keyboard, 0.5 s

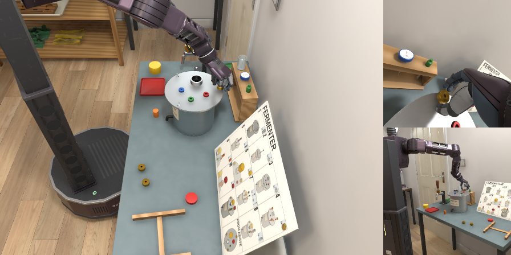R 112 779 866, -1 100 0, 87 1 -49, 36, tips 13 15 105, 20 63 106, 6 63 106, -8 34 53, -18 33 48. Base. Camera 1722, 1 76 65, 100 -1 0

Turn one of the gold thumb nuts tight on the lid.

> f1 w1 q44 x1 ring 0 -1 1
